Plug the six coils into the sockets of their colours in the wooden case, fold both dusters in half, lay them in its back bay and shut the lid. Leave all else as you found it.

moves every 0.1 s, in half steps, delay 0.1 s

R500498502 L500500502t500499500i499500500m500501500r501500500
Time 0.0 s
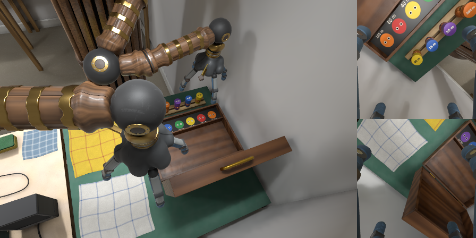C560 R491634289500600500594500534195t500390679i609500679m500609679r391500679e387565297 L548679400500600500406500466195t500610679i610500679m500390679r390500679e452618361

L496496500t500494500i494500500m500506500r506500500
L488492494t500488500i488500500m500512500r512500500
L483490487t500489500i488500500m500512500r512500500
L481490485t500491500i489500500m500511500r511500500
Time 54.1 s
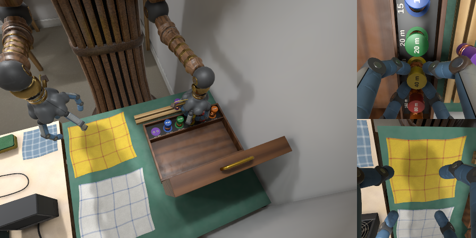C560 R409680343513599505590490458111t500435679i565500679m500566679r435500679e355629432 L537705372500600500409500541046t500533678i532500678m500468678r467500678e489634465

L462450554i502500501
L447480576
L440500584500500500500
L445512576
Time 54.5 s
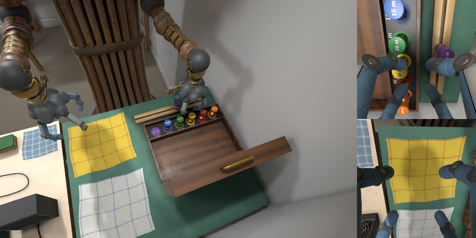C560 R409680344513599505590490458111t500435679i565500679m500566679r435500679e355629432 L527696384500600499409500541053t500536679i537500679m500463679r463500679e481630481

L462532554
L481544529
L494532512
hold
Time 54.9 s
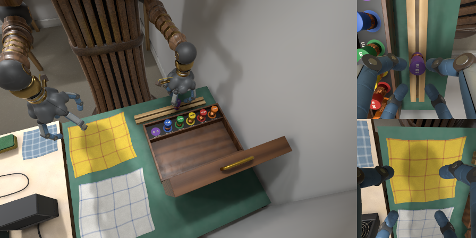C560 R409680344513599505590490458111t500435679i565500679m500566679r435500679e356630432 L520702394500600499409500541053t500536679i537500679m500463679r463500679e477627488

hold
hold
L500518500500500498500t500498500i497500500m500502500r503500500
L500538500t500496500i495500500m500505500r505500500
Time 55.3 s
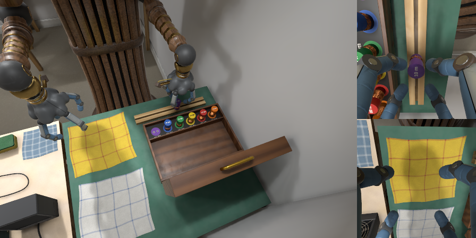C560 R409680343513599505590490458111t500435679i565500679m500566679r435500679e356630432 L520704394500600500409500541053t500536679i537500679m500463679r463500679e477627488

L500546500t500496500i494500500
L500542502t500496500i494500500m500505500r505500500
L500526502t500496500i494500500m500505500r505500500
L500508502t500496500i494500500m500505500r505500500
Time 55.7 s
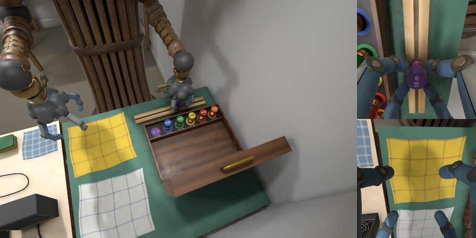C560 R409680343513599505590490458111t500435679i565500679m500566679r435500679e356630432 L520713393501600500409501541043t500532679i530500679m500469679r469500679e477628487

Lt500496500i494500500m500505500r505500500
Lt500496500i494500500m500505500r506500500
Lt500496500i494500499m500505500r506500500
Lt500496500i498500499m500505500r501500499
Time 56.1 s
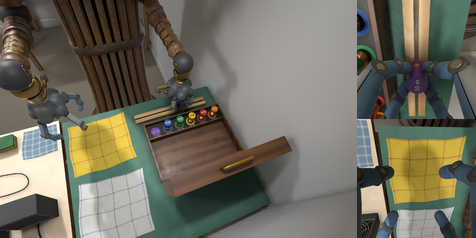C560 R409680344513599505590490458111t500435679i565500679m500566679r435500679e356630432 L520714393501600500409501541032t500527679i524500680m500474679r474500680e477628487

L500500502t500501500m500505500
Lt500494497i488500494m500510495r513501494
Lt500480488i469500481m500528482r532501482
L500496502t500468479i455500466m500542467r546500467
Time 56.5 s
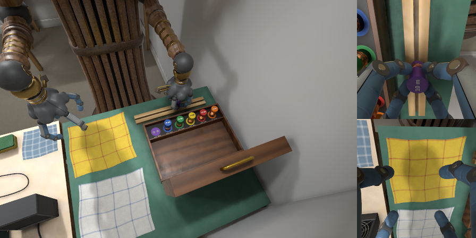C560 R409680343513599505590490458111t500435679i565500679m500566679r435500679e356630432 L520714393501600500409501541028t500526679i523500679m500478679r476500679e477628487

L500474502t500465476i452500461m500545463r548500462
L500450502m500544464
L500424500i453501462
L496410496t500467477
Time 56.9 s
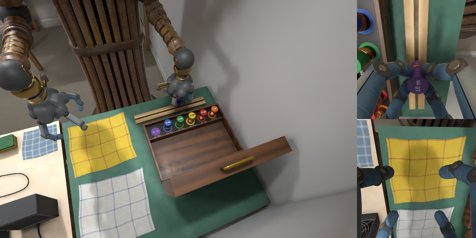C560 R409680343513599505590490458111t500435679i565500679m500566679r435500679e356630432 L520704393501600499409501541025t500524678i521499678m500479678r477499678e477627489

L483412477i453501463
L468428455
L453456432
L441484419
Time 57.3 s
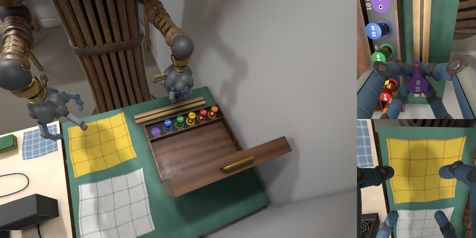C560 R409680344513599505590490458111t500435679i565500679m500566679r435500679e356630432 L515689387501600499409501541025t500524678i521499678m500479678r477499678e478628485

L437496415
L437498415
L437502417
L441510421i453502463m499544464r548502463
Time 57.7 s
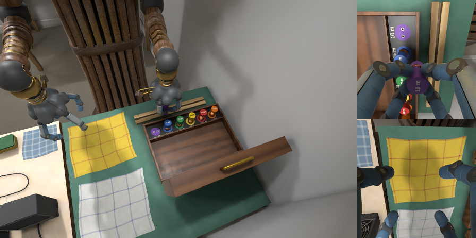C560 R409680343513599505590490458111t500435679i565500679m500566679r435500679e356630432 L500688365501600500409501541025t500524678i521499678m500479678r477499678e486634467

L454538440
L472566463
L487572483
L496562498
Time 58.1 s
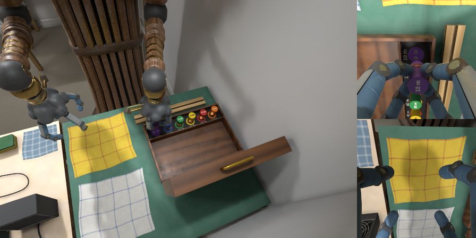C560 R409680343513599505590490458111t500435679i565500679m500566679r435500679e355629432 L493700355501600501409501541025t500524678i521500678m500479678r477499678e489635459

L500536504498502502500
hold
L502500504
hold
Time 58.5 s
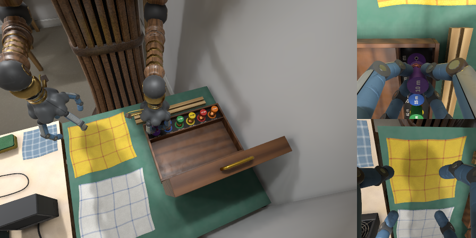C560 R409680344513599505590490458111t500435679i565500679m500566679r435500679e355629432 L493705355501600500409501542025t500524678i521500678m500479678r477499678e489635459

hold
hold
L500502502
L500506500
L500508500
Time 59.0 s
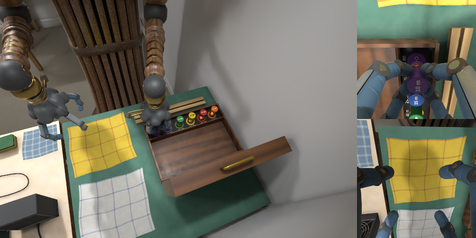C560 R409680343513599505590490458111t500435679i565500679m500566679r435500679e355629432 L493706355501600500409500542025t500524678i521500678m500479678r477499678e489635459

L500510500
L500510500i454503464m499544464r548503463
L500510502
L500510502
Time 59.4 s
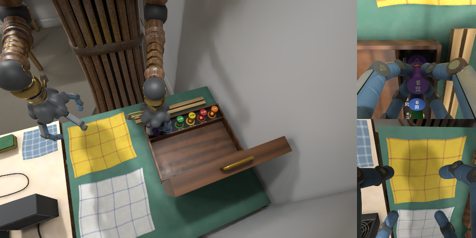C560 R409680343513599505590490458111t500435679i565500679m500566679r435500679e355629432 L493708355501600500409500542025t500524678i521500678m500479678r477499678e489635459

L500510502
L500510502
L500514502
L502516502
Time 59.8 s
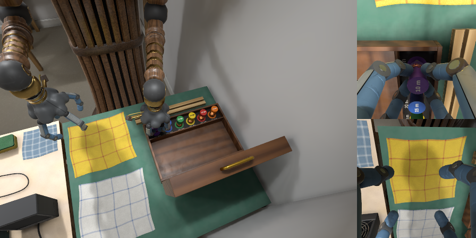C560 R409680344513599505590490458111t500435679i565500679m500566679r435500679e355629432 L493710355501600500409501542025t500524678i521500678m500479677r477499678e489635459

L500518502
L500520502
L500522504
L500524504
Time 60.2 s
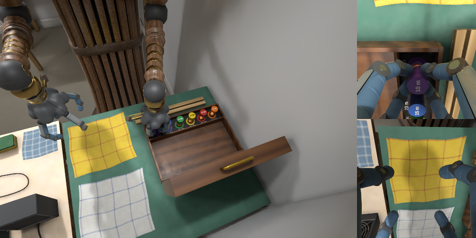C560 R409680344513599505590490458111t500435679i565500679m500566679r435500679e356629432 L493711355501600500409501542025t500524678i521500678m500479677r477500678e489635458

L500524504
L500526504i453500462m500544464r548500462
L500530504
L502500500
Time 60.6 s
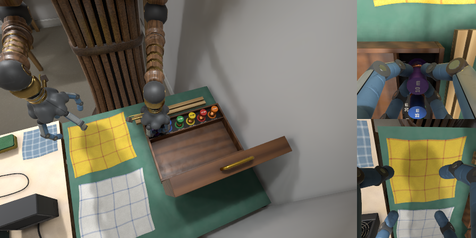C560 R409680344513599505590490458111t500435679i565500679m500566679r435500679e356629432 L493712355501600500409501542025t500524677i521499678m500479677r477499678e489635458

L502500502
hold
L500500502
hold
